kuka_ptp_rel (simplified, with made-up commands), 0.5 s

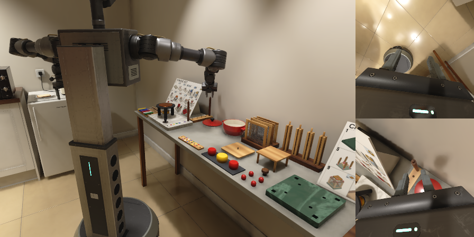R joints 69 64 -84 82 -41 -15 99, 632 -518 198, 57 1 -82, 3 -100 0, 32. L joints 98 85 -118 110 -71 -6 7, 341 560 193, 0 0 -100, 96 -28 0, 68. Torso joints 875. Base. Camera -1002 -681 587, 91 23 -33, 25 -97 0

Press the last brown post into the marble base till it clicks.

R: PTP_REL {A1 -3.61, A2 -6.85, A3 -0.55, A4 -12.21, A5 5.37, A6 3.03, A7 -4.37}
L: PTP_REL {A1 0.01, A2 0.05, A3 0.01, A4 0.02, A5 0.00, A6 -0.01, A7 -0.03}
